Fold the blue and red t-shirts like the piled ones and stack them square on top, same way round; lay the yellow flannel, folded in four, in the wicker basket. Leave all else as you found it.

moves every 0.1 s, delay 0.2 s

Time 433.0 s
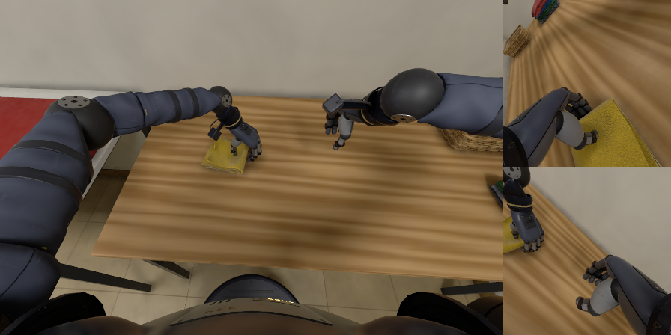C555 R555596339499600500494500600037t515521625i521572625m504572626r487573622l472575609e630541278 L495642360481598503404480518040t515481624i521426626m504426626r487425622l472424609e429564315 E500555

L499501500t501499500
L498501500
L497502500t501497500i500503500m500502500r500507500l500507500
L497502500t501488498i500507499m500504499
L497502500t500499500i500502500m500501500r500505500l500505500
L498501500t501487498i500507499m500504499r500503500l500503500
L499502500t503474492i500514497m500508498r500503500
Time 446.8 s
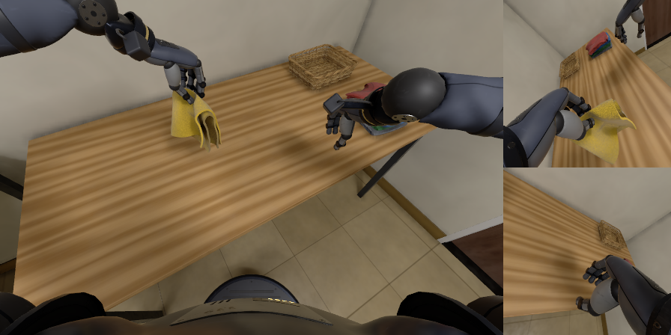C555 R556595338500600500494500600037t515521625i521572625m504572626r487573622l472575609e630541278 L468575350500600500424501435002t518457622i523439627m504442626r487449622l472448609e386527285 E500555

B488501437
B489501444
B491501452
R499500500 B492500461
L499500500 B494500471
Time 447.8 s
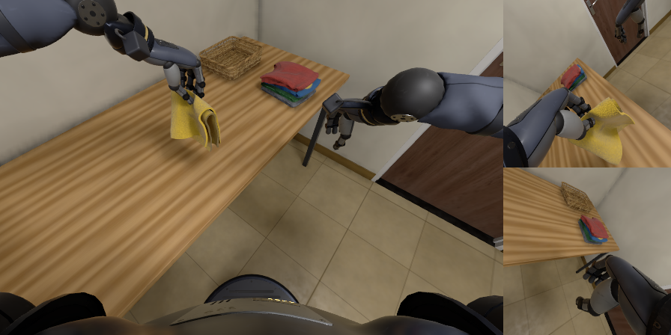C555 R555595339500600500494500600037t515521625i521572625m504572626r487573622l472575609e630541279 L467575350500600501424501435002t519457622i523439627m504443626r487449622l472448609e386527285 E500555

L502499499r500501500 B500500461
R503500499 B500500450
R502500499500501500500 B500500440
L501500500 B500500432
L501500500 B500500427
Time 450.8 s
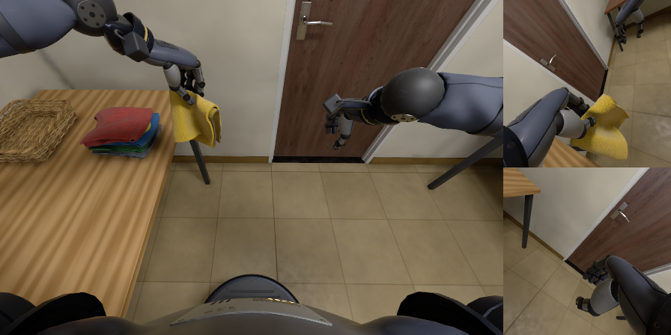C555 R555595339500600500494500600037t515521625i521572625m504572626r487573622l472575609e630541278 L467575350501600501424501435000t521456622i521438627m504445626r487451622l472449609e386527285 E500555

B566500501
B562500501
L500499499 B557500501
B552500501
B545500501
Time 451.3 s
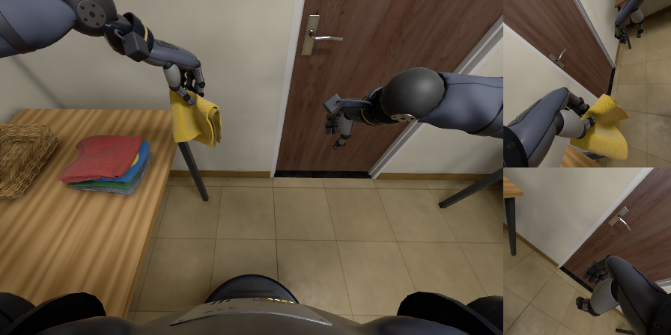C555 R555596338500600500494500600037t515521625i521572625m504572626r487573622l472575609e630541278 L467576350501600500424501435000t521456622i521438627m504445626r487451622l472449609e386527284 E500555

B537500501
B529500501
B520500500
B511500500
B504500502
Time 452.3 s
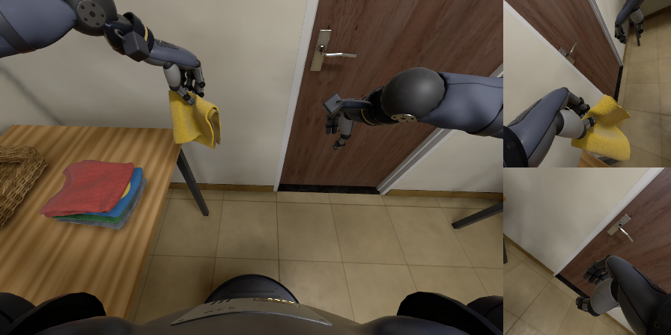C555 R555595339499600500494500600037t515521625i521572625m504572626r487573622l472575609e630541280 L467575350500600501424501435000t521457622i521438627m504445626r487451622l472449609e386527286 E500555

R498500501 B531502560
Li498530487 B535502566
B538503571
L499501501m501513493 B540503577
Lt500465479 B541503578
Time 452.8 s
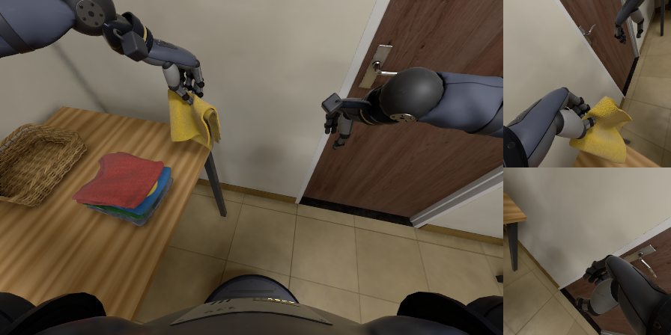C555 R555595339500600500494500600037t515521625i521572625m504572626r487573622l472575609e630541279 L467575350500600501424501435001t521457623i521438627m504444626r487451622l472449609e386527285 E500555

L498500499 B541503578
R499499499 B540503577
R499499499 B538503574
L500499499 B536503569
B533503563
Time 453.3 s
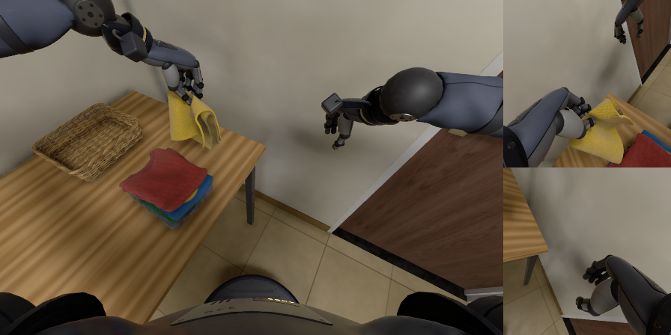C555 R555596339500600500493500600037t515521625i521572625m504572626r487573622l472575609e630541279 L467576350500600500424501435001t520457623i523439627m503444626r487451622l472449609e386528284 E500555

B530502555
L501499499 B525502546
R501499498 B519502536
B514501526
R502499497 B508501515
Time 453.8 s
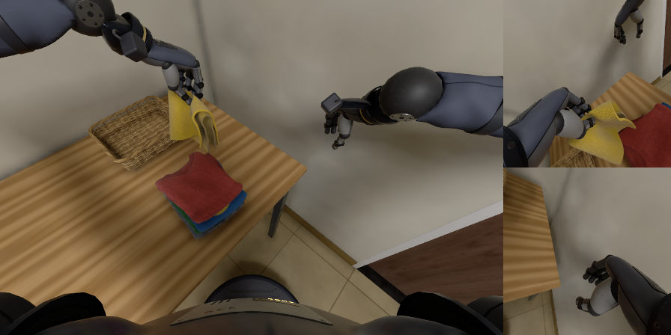C555 R555595339500600500494500600037t515521625i521572625m504572626r487573622l472575609e630541278 L467576350501600500424501435001t519457623i523439627m503443626r487451622l472449609e386527284 E500555

L502499499
hold
hold
hold
hold
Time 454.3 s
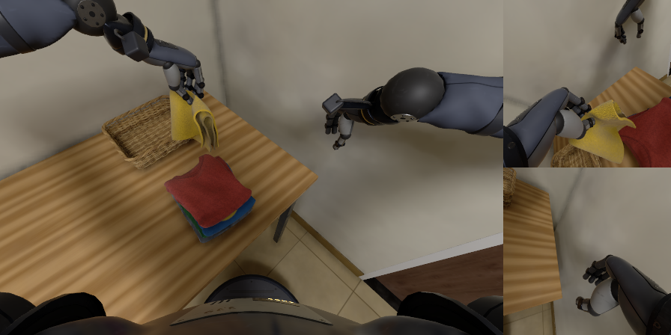C555 R555595339500600500494500600037t515521625i521572625m504572626r487573622l472575609e630541278 L467575350501600501424501435001t519457623i523439627m503443626r487451622l472449609e386527285 E500555

hold
hold
hold
hold
hold
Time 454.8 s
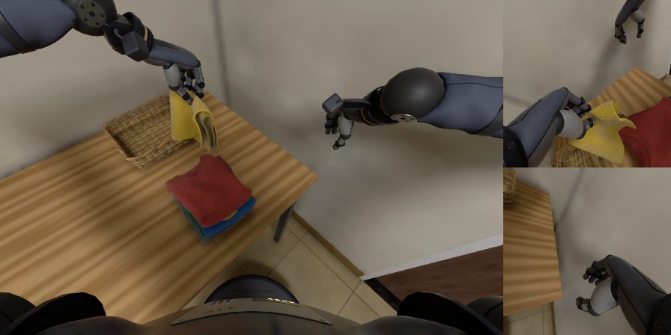C555 R555595339500600500494500600037t515521625i521572625m504572626r487573622l472575609e630541278 L467575350501600501424501435001t519457623i523439627m503443626r487451622l472449609e386527285 E500555

hold
hold
hold
hold
hold
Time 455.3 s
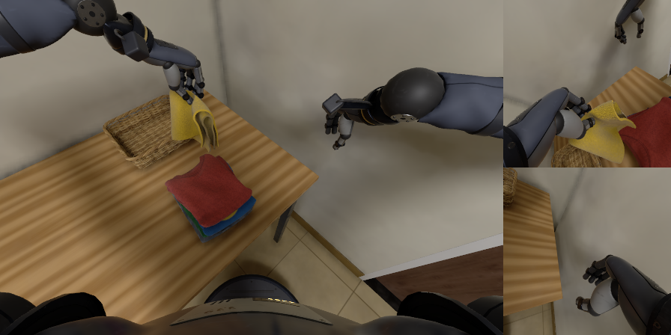C555 R555595339500600500494500600037t515521625i521572625m504572626r487573622l472575609e630541278 L467575350500600501424501435001t519457623i523439627m503443626r487451622l472449609e386527285 E500555

hold
hold
hold
hold
hold
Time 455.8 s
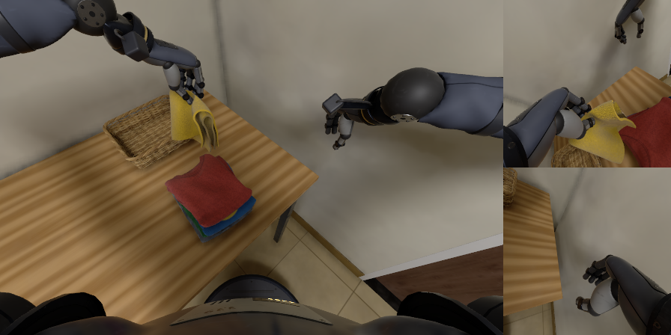C555 R555595339500600500494500600037t515521625i521572625m504572626r487573622l472575609e630541278 L467575350500600501424501435001t519457623i523439627m503443626r487451622l472449609e386527285 E500555

L491500505
L481500511500499501500
L471501518499498501500
L465501521499498502500
L463502521499498502500
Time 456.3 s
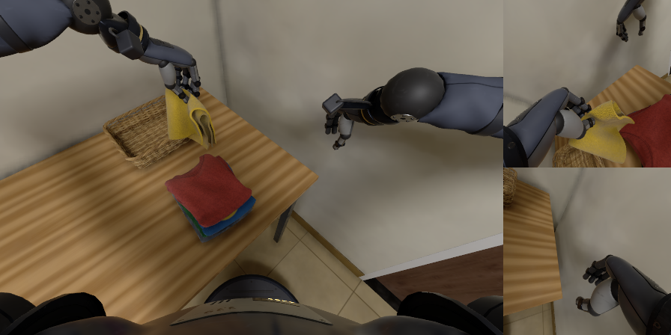C555 R555595339500600500494500600037t515521625i521572625m504572626r487573622l472575609e630541279 L463575352500600501424500435001t519457623i523439627m503443626r487451622l472449609e385529284 E500555

L464502520500498502500e497503497
L465503519500498502500
L467503518499498503500
L468504517499498503500
L470505516
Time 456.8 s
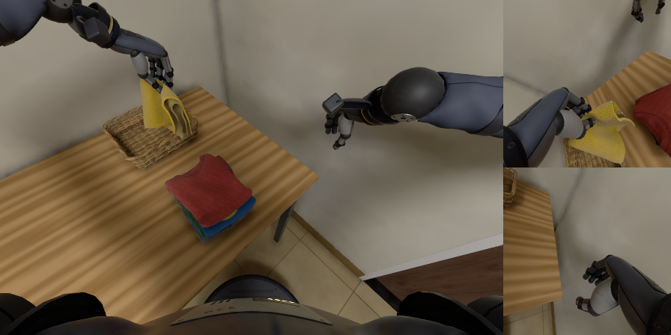C555 R555595339500600500494500600037t515521625i521572625m504572626r487573622l472575609e630541278 L444576363497600499427497432001t518457623i523439627m503443626r487451622l472449609e383532283 E500555

L471505515499499502500
L472505513499499503500e503501505
L474505512499500503500e503500504
L475507511499500503500e503502504
L474510511499500503500e504504507
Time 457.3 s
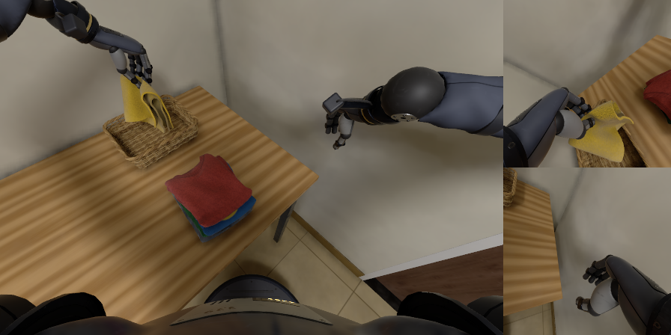C555 R555595339500600500494500600037t515521625i521572625m504572626r487573622l472575609e630541278 L428579371493600497428493431001t518457623i523439627m503443626r487451622l472449609e384534285 E500555

L474513510498500503500
L476515510498500503500
L477517509499500503500
L480517506499500503500
L483517503499499503500
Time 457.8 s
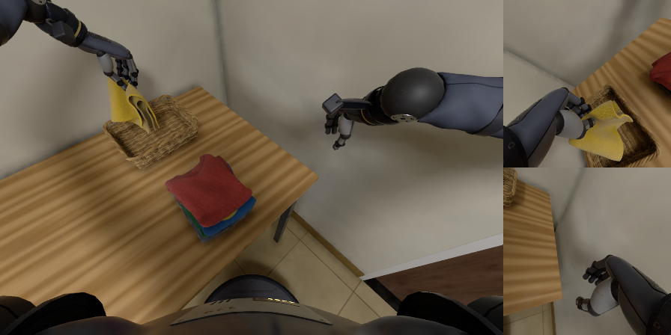C555 R555595339500600500494500600037t515521625i521572625m504572626r487573622l472575609e630541279 L414585377488599494429487431001t518457623i523439627m503443626r487451622l472449609e386537288 E500555

L487517500499499503500
L491516498499500502500
L493516497499500501500
L494515496499500501500
L494515496499500502500e499501500
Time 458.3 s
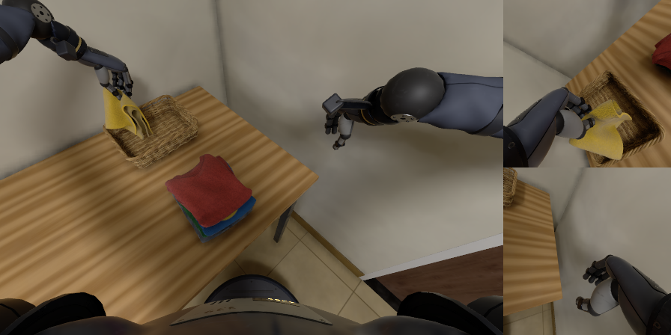C555 R555595339500600500494500600037t515521625i521572625m504572626r487573622l472575609e630541279 L405595378484598492430482431001t518457623i523439627m503443626r487451622l472449609e386541290 E500555

L495516496
L497516496499500501500
L497516497
L498513498
L499508498
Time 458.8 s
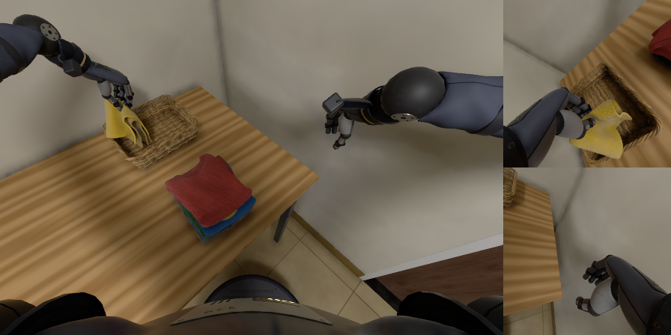C555 R555595339500600500494500600037t515521625i521572625m504572626r487573622l472575609e630541278 L402603376481598490430480432001t518458623i523439627m503443626r487451622l472449609e385543289 E500555

L500504499
hold
hold
hold
hold
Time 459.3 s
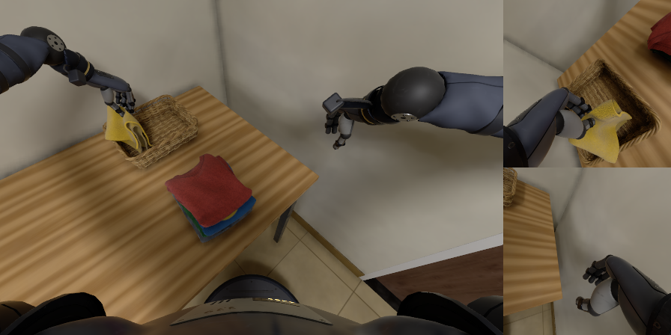C555 R555595339500600500494500600037t515521625i521572625m504572626r487573622l472575609e630541279 L402607376481598490430479432001t518458623i523439627m503443626r487451622l472449609e385545289 E500555

hold
hold
hold
hold
hold
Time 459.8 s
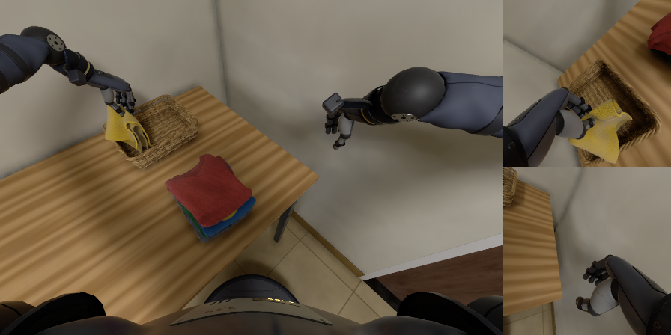C555 R555595339500600500494500600037t515521625i521572625m504572626r487573622l472575609e630541279 L402607376481598490430479432001t518458623i523439627m503443626r487451622l472449609e385545289 E500555

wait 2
L502498501499500500500
L504496503
L506495505
L507496506
L508499507
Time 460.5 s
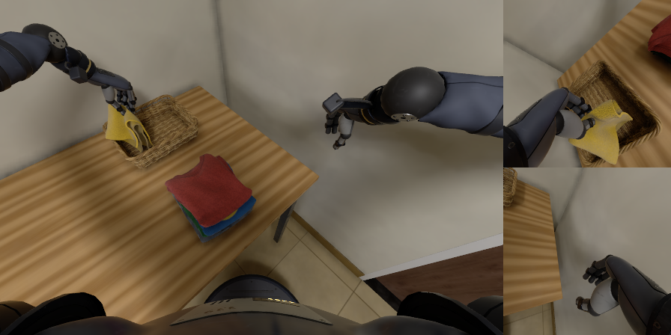C555 R555595339500600500494500600037t515521625i521572625m504572626r487573622l472575609e630541278 L403606377481598489430479432001t518458623i523439627m503444626r487451622l472449609e386544289 E500555

L508502508
L508503508
L508504507
L507505506
L506506506
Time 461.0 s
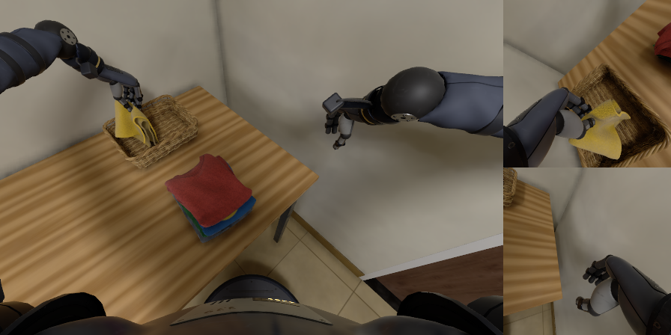C555 R555595339500600500494500600037t515521625i521572625m504572626r487573622l472575609e630541278 L407606381481598489430479432001t518458623i523439627m503444626r487451622l472449609e389545293 E500555

L506507506
L506508506
L505507504
L503505502
L501502501
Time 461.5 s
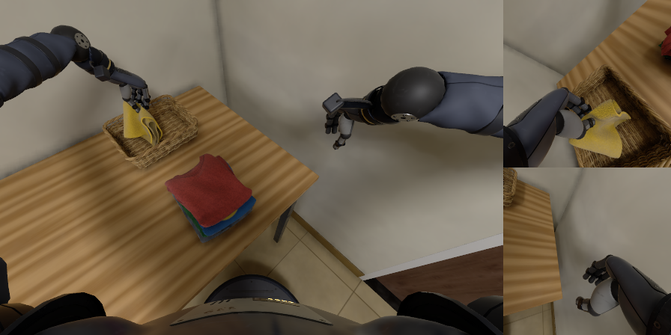C555 R555595339500600500494500600037t515521625i521572625m504572626r487573622l472575609e630541278 L410610384482598489430479432001t518458623i523439627m503444626r487451622l472449609e393547297 E500555

hold
hold
hold
hold
hold
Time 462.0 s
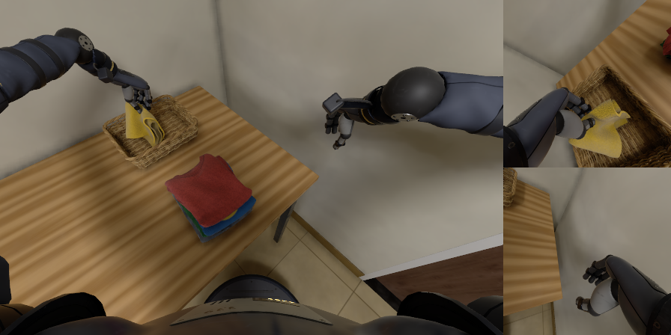C555 R555595339500600500494500600037t515521625i521572625m504572626r487573622l472575609e630541278 L411611384481598489430479432001t518458623i523439627m503444626r487451622l472449609e394548298 E500555

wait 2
L502502502
L504505504
L506509506
L507511506
L507512506
L507512507
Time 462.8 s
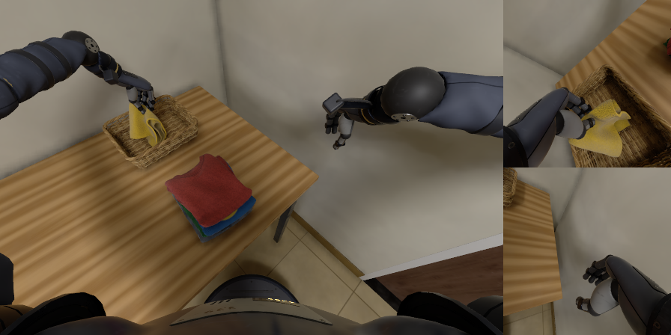C555 R555595339500600500494500600037t515521625i521572625m504572626r487573622l472575609e630541279 L413614386481598489430479432001t518458623i523439627m503444626r487451622l472449609e395549299 E500555

L507513507e511505508
L507513506e511505509
L506513506
L506514505
L506514505
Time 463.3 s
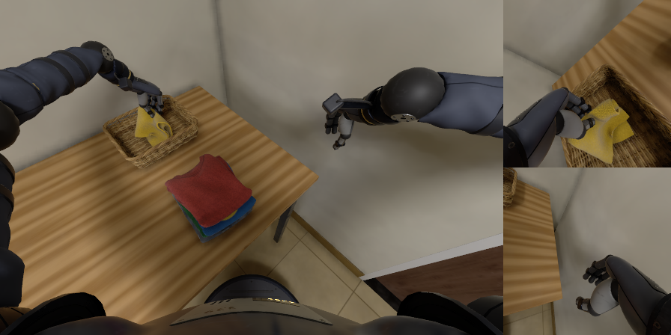C555 R555595339500600500494500600037t515521625i521572625m504572626r487573622l472575609e630541278 L416621390481598489430479432001t518458623i523439627m503444626r487451622l472449609e401553303 E500555

L505514505
L505514505
L505514504501500500500
L505514504
L503514503501500499500
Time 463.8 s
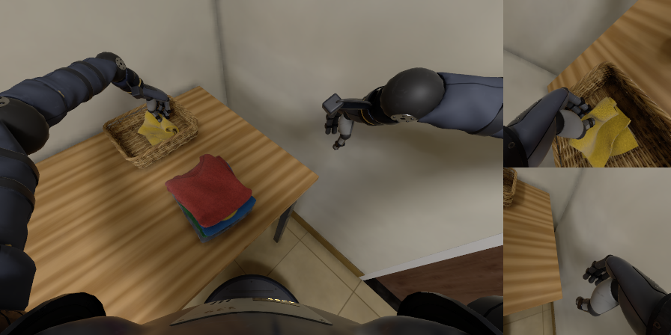C555 R555595339500600500494500600037t515521625i521572625m504572626r487573622l472575609e630541278 L419629392481598489430479432001t518458623i523439627m503444626r487451622l472449609e407558307 E500555

L503512502
L502508502
L501504501
hold
hold
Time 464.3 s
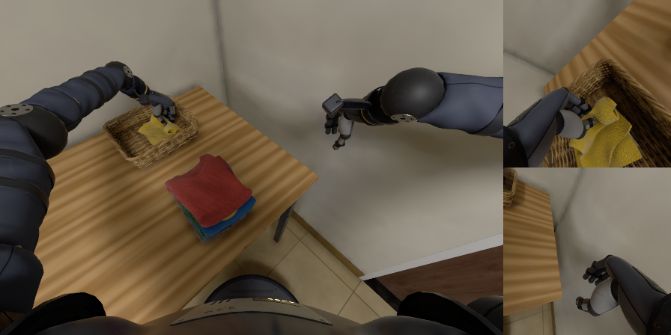C555 R555595339500600500494500600037t515521625i521572625m504572626r487573622l472575609e630541279 L421635394483598490430481432001t518457623i523439627m503443626r487451622l472449609e410563308 E500555

L499501500
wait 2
L502501502502501499500
L504500503504501498500
L504501504504500497500
L503501503504500497500
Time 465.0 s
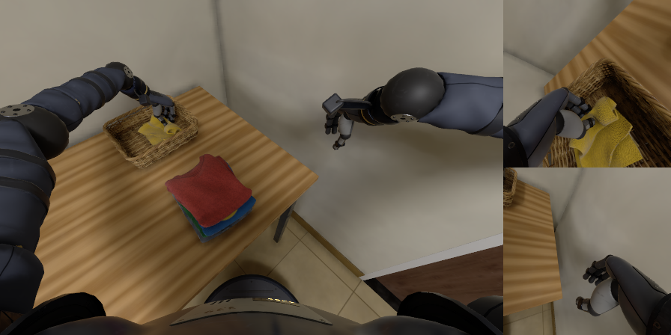C555 R555595339500600500494500600037t515521625i521572625m504572626r487573622l472575609e630541279 L421635394483598491429482432001t518457623i523439627m503443626r487451622l472449609e410563308 E500555

L503501502504500497500t501473487i497523491m501510495r500498500l500498500
L502501502504500496500t498492497i497511496m501503498r500493500l499495500
L501501502504500495500t496509501i497500498m501496499r500488500l500491500
L501501502504500496500t494507501i496503498m501498499r500492500l500493500
L502500502504500496500t495515501i497497498m500491499r500491499l500491500
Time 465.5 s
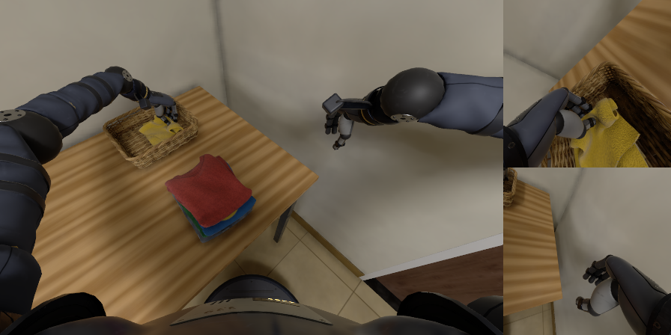C555 R555595339500600500494500600037t515521625i521572625m504572626r487573622l472575609e630541279 L423635396489599499428491431002t520458623i526439627m503443626r487449622l472447609e407565306 E500555

L503499502504500496500t497509500i498499498m500495499r500496500l501494500
L502498502504500496500t498512500i498493499m500492500r500493500l500492500
L502497501i500496500m500497500l501494500
L501497501502500498500t500504500i501496501r500496500l500495500
L501495501t501499500m500499500r500497500l500497500
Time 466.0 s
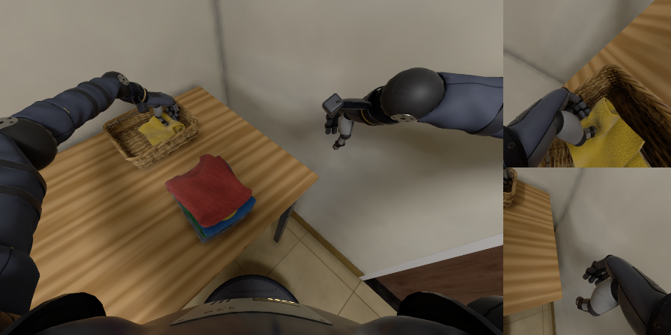C555 R555595339500600500494500600037t515521625i521572625m504572626r487573622l472575609e630541278 L425635398496600506428501431023t514473624i520436624m504434625r487436622l472435609e404567304 E500555

L500494500501500499500t501497500e497495500
L500493500r500499500e497493499
L500492500501500499500
L500492500
L500494500t501500500
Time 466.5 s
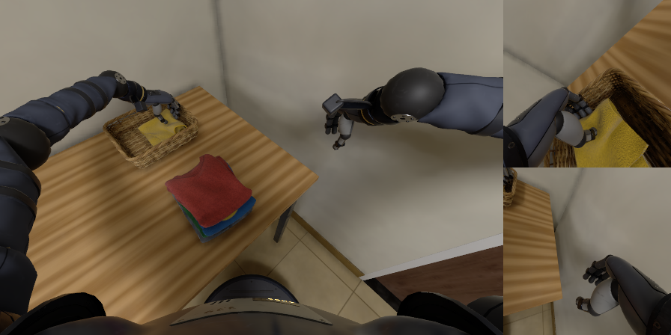C555 R555595339500600500494500600037t515521625i521572625m504572626r487573622l472575609e630541278 L425632398498600508428505431029t514475624i521432625m504432625r487431622l472430609e403565304 E500555

hold
hold
hold
hold
L500494500i500499500l500499500
L500487500t500501500m500499500r500499500
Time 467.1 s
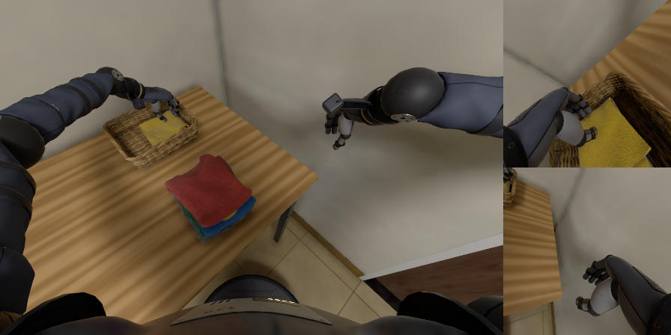C555 R555595339500600500494500600037t515521625i521572625m504572626r487573622l472575609e630541278 L425630398499600509428506431028t515475624i521432625m504432625r487431622l472430609e402564303 E500555

L499479499
L498475497499499500500t500501500i500499500m500499500l500499500
L497474496r500499500
L497475495t500501500i500499500m500499500r500499500l500498500
L497476492i500499500e488483492
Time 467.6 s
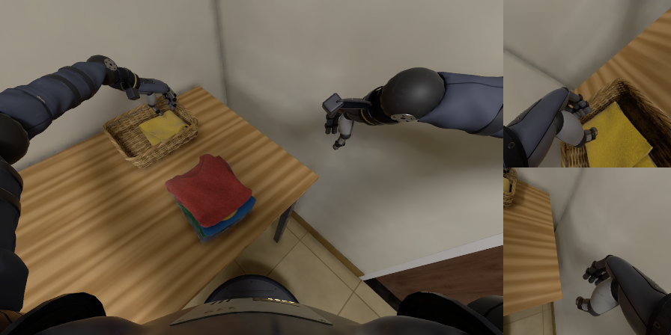C555 R555595339500600500494500600037t515521625i521572625m504572626r487573622l472575609e630541279 L425621398499600508429505430030t515476624i521431625m504431625r487430622l472428609e399560302 E500555

L497476489499501501500t500502500i500498500m500499500r500499500
L495477485i500499500m500499500
L495479484i500499500r500499500
L496484486
L497489490
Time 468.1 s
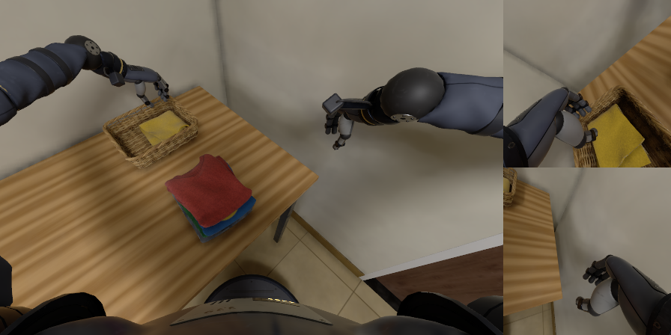C555 R555595339500600500494500600037t515521625i521572625m504572626r487573622l472575609e630541278 L422608392498600508428504431034t515477624i521429625m504429625r487429622l472427609e393551297 E500555

L499494495
L500498498
hold
hold
R500498499t500499500i500501500m500501500r500501500l500501500 L497495494500497500500t500502500i500499500m500498500r500498500l500498500
R500497498t500497500i500504500m500504500r500504500l500504500 L494490487499494500500t500504500i500496500m500496500r500496500l500495500
